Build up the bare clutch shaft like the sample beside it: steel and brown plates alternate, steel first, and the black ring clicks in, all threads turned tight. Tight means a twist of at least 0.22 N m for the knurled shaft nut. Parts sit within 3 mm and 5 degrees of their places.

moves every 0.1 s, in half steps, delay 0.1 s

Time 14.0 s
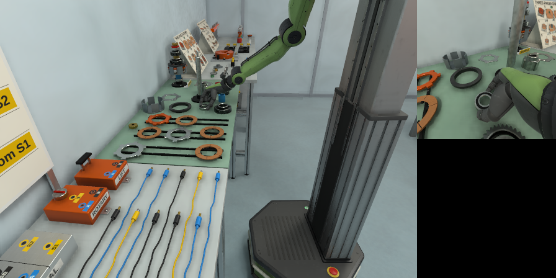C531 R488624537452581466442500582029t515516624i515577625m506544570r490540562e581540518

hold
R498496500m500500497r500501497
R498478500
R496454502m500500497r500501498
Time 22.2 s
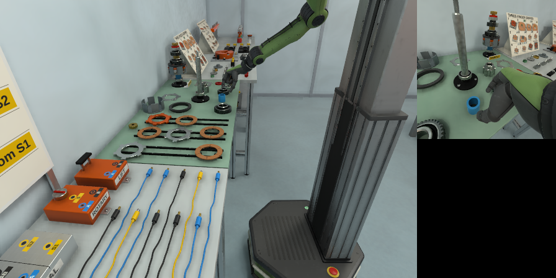C531 R517612562461588474445500584033t515514624i515580626m506544574r490540566e608526541

R473538480
R485528489
hold
R500504498
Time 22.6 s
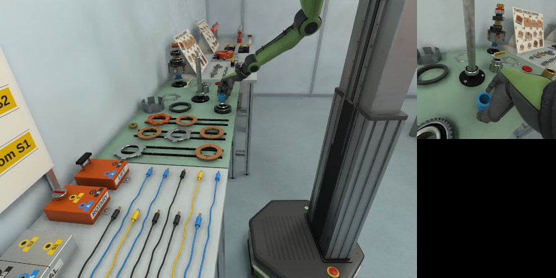C531 R512619559461588474445500584033t515514624i515580626m506544574r490540566e601532533

R500500500
hold
Rt500505500i500496500
Rt500512500i500488500
Rt500512500i500488500
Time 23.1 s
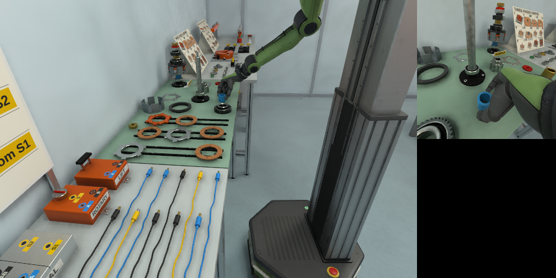C531 R512619559461588474445500584032t515515624i515579626m506544574r490540566e600533533

Rt500511500i500487500
Rt500500499i500496500
Rt501507498i502490497m500500499r500500499
Rt502515496i503484495m500500497r500500497
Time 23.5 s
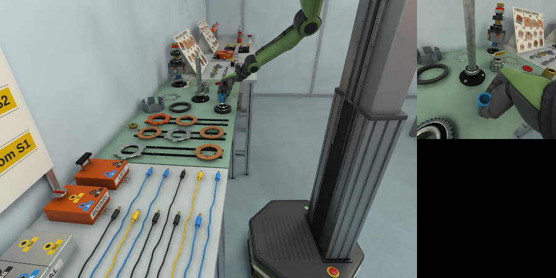C531 R512619559461588474445500584021t515522625i515570626m506544574r490540566e600533533

Rt502521495i503481494
Rm500500497r500500497
Rt502522495i502481495m500500497r500500497
Rm500500497
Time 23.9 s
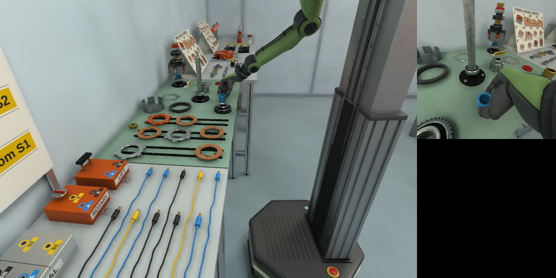C531 R512619559461588474445500584019t515522624i516569625m506544571r490540563e600533533

Rm500500497r500500497
hold
R500496500t502520495i502479494m500500497r500501497
R500478500
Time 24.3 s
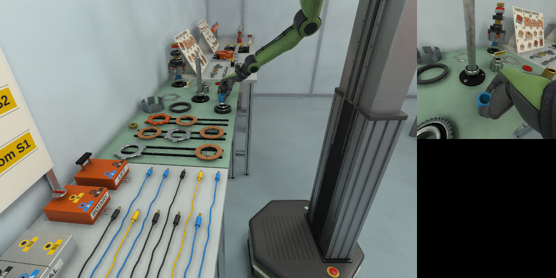C531 R512619559461588474445500584018t515524624i516570626m506544567r490540560e600533533

R500454500
R496428494498504500500m500501497r500501498
R491408489498506498500
R483396483498510498500
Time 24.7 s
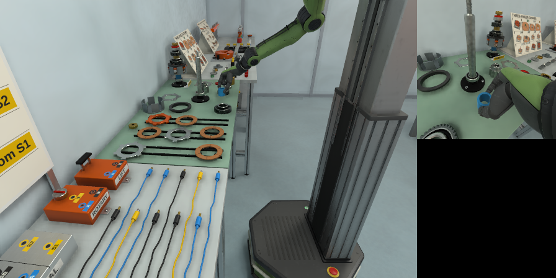C531 R511608558461588474447501585019t515523624i514570626m506544564r490542557e605529537

R481392481500512496500
R479392481500518496500
R479394485500522498500
R479394491502526498500
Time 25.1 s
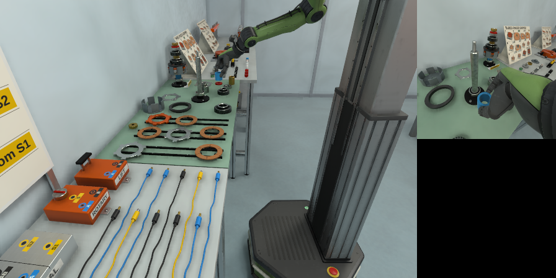C531 R508589555461589478454502589019t515523624i514570626m506545563r490542556e609522546

R480392499504530498500
R480396507506534500500
R477402517506536502500
R468412528506538504500
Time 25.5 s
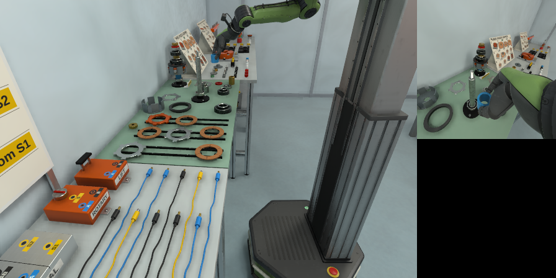C531 R503565556457590490477499597019t515523624i514570626m506545563r490542556e604518552

R457424537504538504500
R435452544500530504500
R421478543498518502500
R428496533496508502500
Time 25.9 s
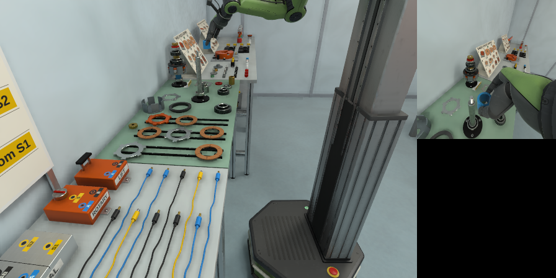C531 R495552563454589501498498600019t515523624i514570626m506545563r490542556e590521552

R447504521
R473506510498500500500
hold
hold
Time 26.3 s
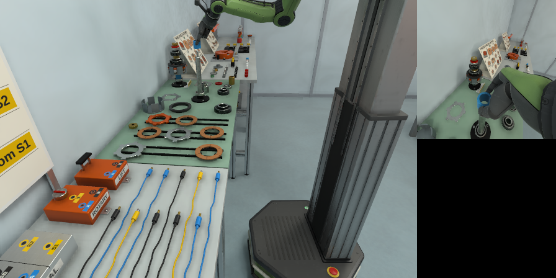C531 R483552568454589500502501600019t515523624i514570626m506545563r490542556e578524547

hold
R500518500502494502500
R498536500500488502500
R500542500500488500500
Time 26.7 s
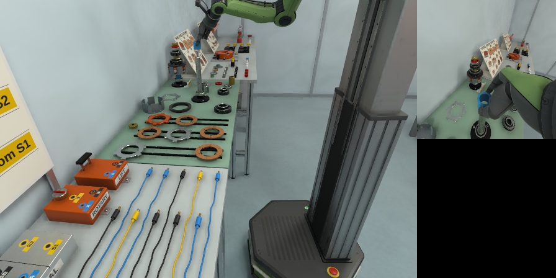C531 R483553568453588500500500600019t515523624i514570626m506545563r490542556e579524547

R500536500500490500500
R500532500500490500500
R500528500500492500500
R500528500500492500500
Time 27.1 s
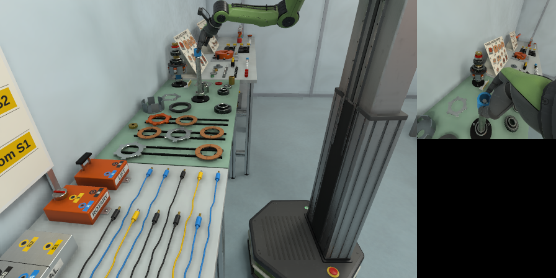C531 R483562568453588496492500600019t515523624i514570626m506545563r490542556e582525546

R502534500500490500500
R502552500500486500500
R500572500500482500500
R500588502500478500500
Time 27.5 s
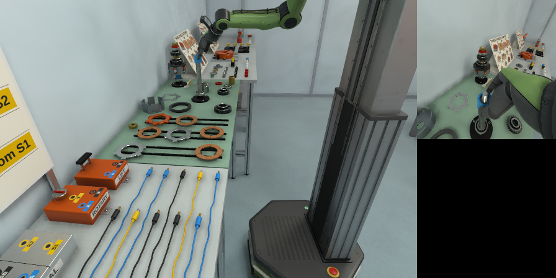C531 R483571568454589492483500599019t515523624i514569626m506545563r490542556e584526545

R500594502500478500500
R502598502500480500500t501520495r500501500
R500594502500482502500
R500588502500486502500
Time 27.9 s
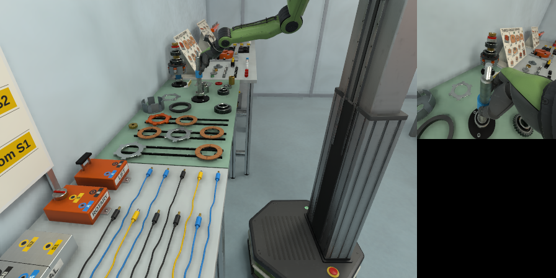C531 R483591568456589485469500595019t515523624i514570626m506545563r490543556e584530539

R500576500500490500500
R500556500500492500500
R502538500
R502524500500498500500
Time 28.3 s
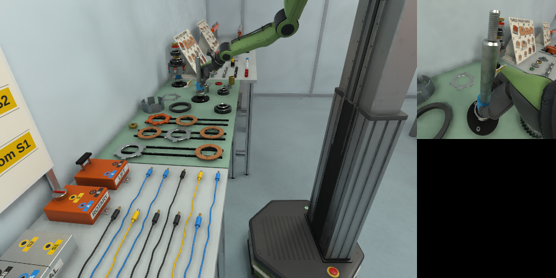C531 R483605568457588482462500592019t515524624i514570626m506545563r490543556e579533534

R500518500t501515496i503484496
R500510500t500505499i501494499
Rt500499500i500501500
Rt500498500i499502500
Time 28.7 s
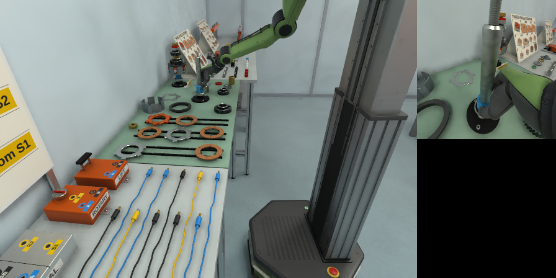C531 R483608568457588481461501592020t515523624i515571626m506545563r490543556e576533533

Rt500497500i500503500
Rt500496500i500504500
Rt500492500i500508500m500499505r500498504
Rt500494500i500506500m500498507r500499505
Rm500499509r500499505
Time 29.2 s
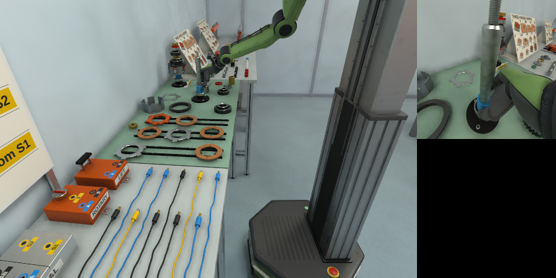C531 R483609568457588481461501592029t515516624i514577626m506544565r490542558e576533533

Ri501500500m500500506r500499506
Rm500501504
Rr500499504
Rt500501500
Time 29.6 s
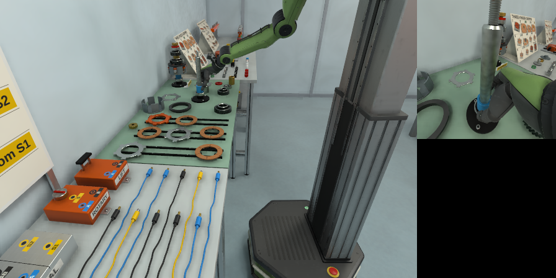C531 R483609568457588481461501592032t515514624i515579626m506544573r490541565e576533533

Rm500500501
R500500500
R502498500
R508484503
R518470507502502500500
R533458514502504500500
R545454517500508500500
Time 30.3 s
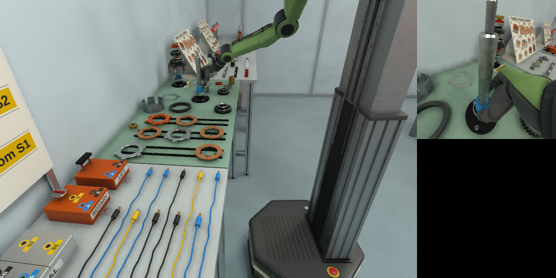C531 R484605569457588482462500592032t515515624i515579626m506544574r490540566e579533535

R543462517500508500500
R533474512
R518488505500502500500
hold
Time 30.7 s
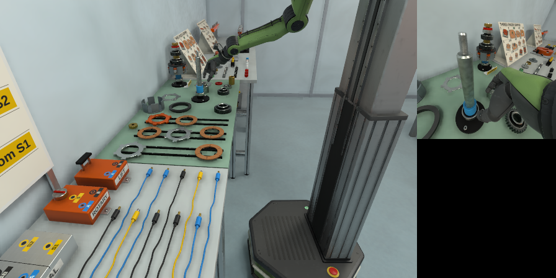C531 R493598572456588485466499594032t515515624i515579626m506544574r490540566e590529541

hold
hold
Rt500499500i500501500m500500501
R500500500t500493501i501508501m499501512
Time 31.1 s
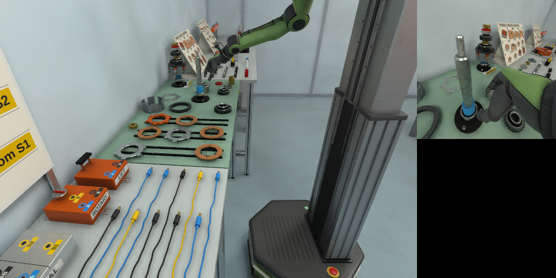C531 R493597572456588485466500594032t515515624i515579626m506544574r490540566e591529542

Rt500484501i504516501m499509532
Rt500477499i507523499m499537547
Rt501480498i505516498m500559538
Ri505511497m501546520
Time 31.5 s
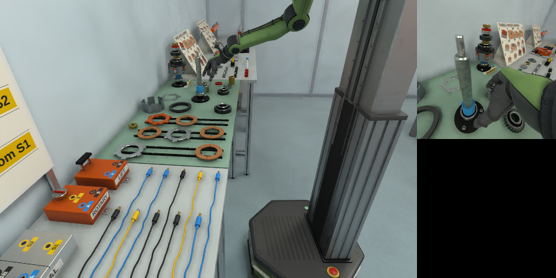C531 R493597572456588485466500594069t515497625i520599626m505562616r490540566e591529542

Rm501529503
Ri502503499m501512499
Rt500499500
R498498506500504500500t500507501i500487501m500490499
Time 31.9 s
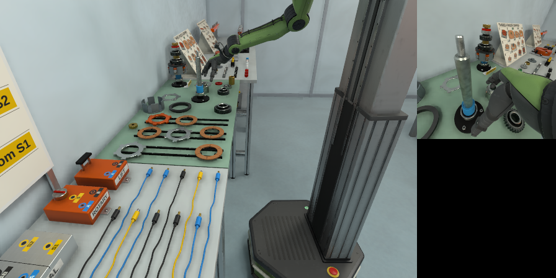C531 R493597572456588485466500594096t515488623i524606624m506604625r490540566e591529542

R493494516498512498500t500511501i500483501m500488500
R488488527496522496500t500514501m500488500
R484482535494532494500i500487500m500487500
R481478541495538492500t500506499i500486500m500488500
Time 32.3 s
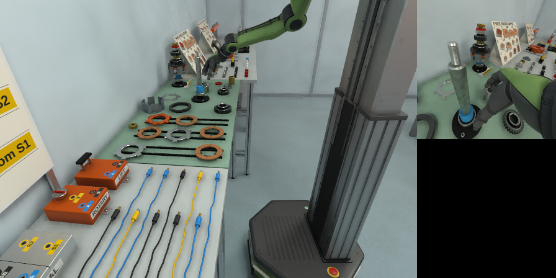C531 R492596576456589488477502597075t515501626i524589625m506593625r490540566e588529542

R481474543495540492500t500504498i500487500m500488500
R483470543494540494500t500509499i500488500m500488500
R485468543494540494500t500512500i500488500m500488500
R485464543494540494500t500512500i500490500m500488500
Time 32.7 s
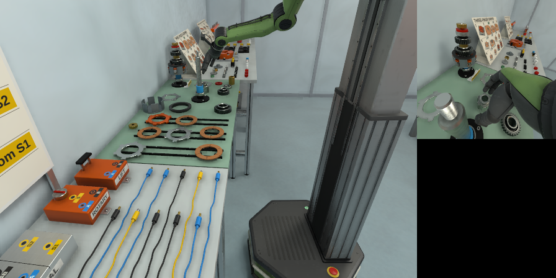C531 R489591584458591495502507600055t515507624i524575625m506579625r490540566e578528543

R483462545494538496500t500512500i500496500m500495500
R483458545494538496500t500511500i500498500m500495500
R481454547494540496500t500510500m500497500
R479448549492540497500t500502500i500497500
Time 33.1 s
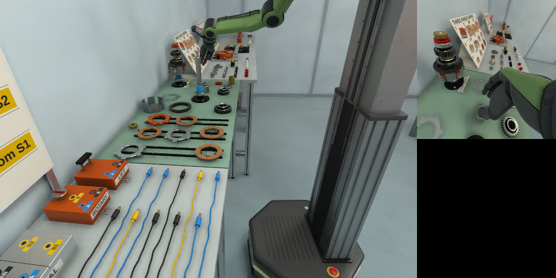C531 R485583594461592503533511594029t515523624i524566625m506568625r490540566e566524544

R475446550492538499500t499501500i500499500
R473442550488538499500t500503500i500499500m500498500
R473436550486538501500t500511498i499496499m500495499r500500498
R477440541486532503500t500502500i500499500m500499500r500499500
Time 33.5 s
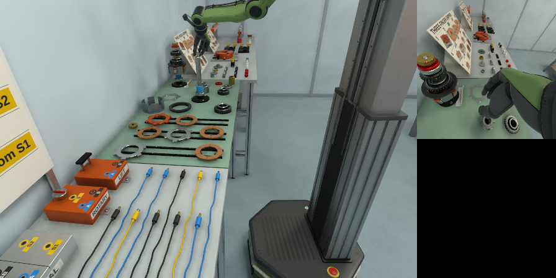C531 R479572605463593506557517580023t515526624i524564625m506565625r490540566e550515545

R484452527488522503500t499500500i500501500m500501500r500500501
R493470514492514501500t500497501
hold
hold
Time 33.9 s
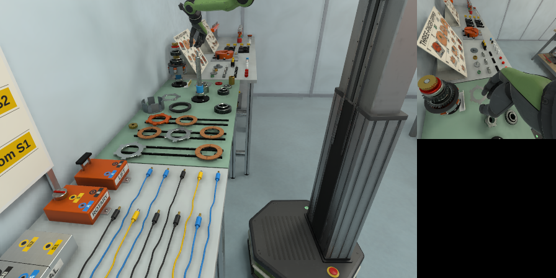C531 R476563610462592505568524569021t515529624i524565625m506565625r490540566e538503547

R500500500
hold
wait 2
R498500498
B500500509
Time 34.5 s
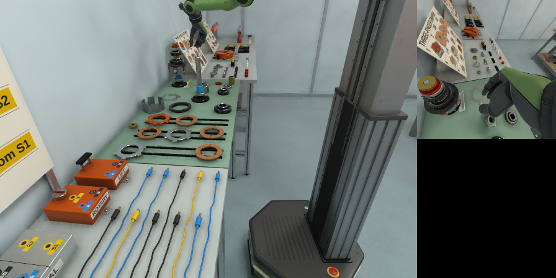C531 R476563610462592505568524569021t515529624i524565625m506565625r490540566e538503547

B500500524
R496498496 B500500543
B500500557
R496500494500500500500 B500500567
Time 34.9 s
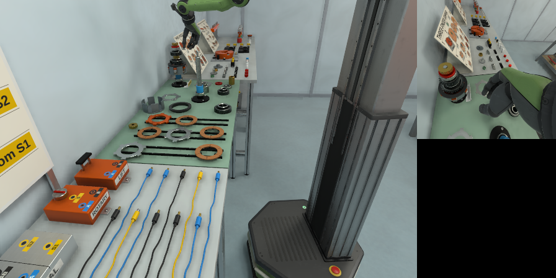C531 R464563600461592502562525574021t515529624i524565625m506565625r490540566e532503543

R498500496 B500500572
B500500570
B500500563
B500500551
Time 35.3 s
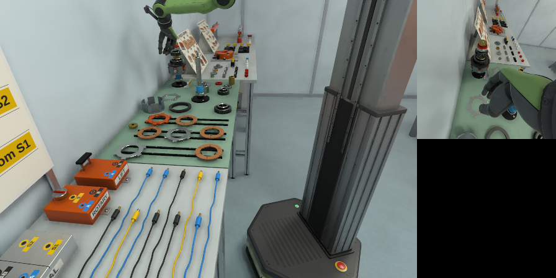C531 R436563568462592494546525585021t515529624i524565625m506565625r490540566e515503527

R502500502 B500500535
R502500504 B500500518
hold
R502500506
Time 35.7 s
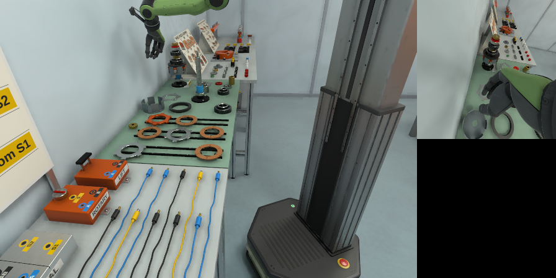C531 R427563553463592491539524589021t515529624i524565625m506565625r490540566e507503517

hold
hold
hold
hold
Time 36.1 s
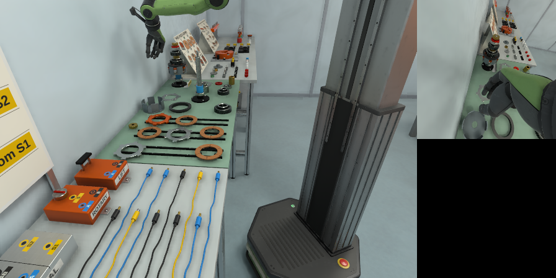C531 R427563554463592491539524589021t515529624i524565625m506565625r490540566e507503517

R500504500
R500514500e500514500
R500526500e500530500
R500540500e502542500
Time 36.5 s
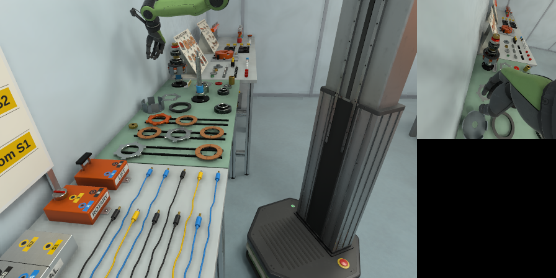C531 R427565554463592491539525589021t515529624i524565625m506565625r490540566e507503517

R500548500e500544500
R500554500e500544498
R500552500e500546498
R500548500e500546500
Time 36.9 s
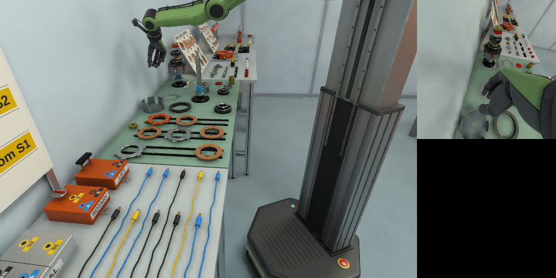C531 R427576554463592491539525589021t515529624i524565625m506565625r490540566e507512517

R500546498e500546500
R500546498e500546500
R500546500e500546500
R500548500e500546500
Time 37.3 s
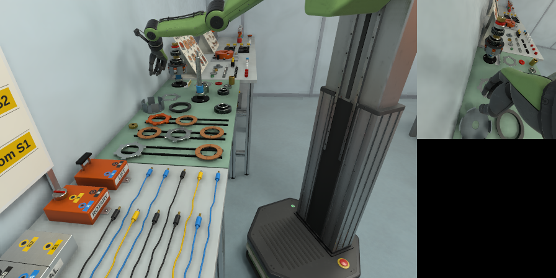C531 R427585554463592491539525589021t515529624i524565625m506565625r490540566e507522517

R500546500e500546500
R500546500e500546500
R500546500e500546500
R500546500e500546500
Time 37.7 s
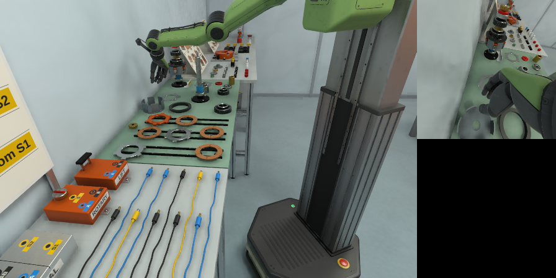C531 R427595554463592491539525589021t515529624i524565625m506565625r490540566e507532517

R500544500e500546500
R500544500e500546500
R500542500e500546500
R500534498e502546502
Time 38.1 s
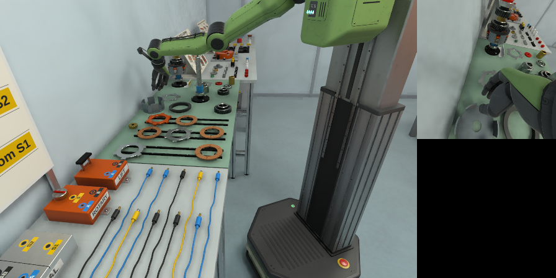C531 R427605554463592491539525589021t515529624i524565625m506565625r490540566e507541517

R500520498e502532502
R500508500e500514500
hold
hold
